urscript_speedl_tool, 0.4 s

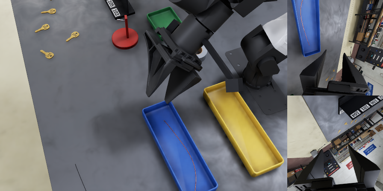R -190 530 1009, -55 56 -62, 43 -44 -79, 75. L 20 521 342, -64 67 -37, -67 -73 -17, 50. Camera 1505, -2 84 55, 100 2 0

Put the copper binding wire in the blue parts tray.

halt
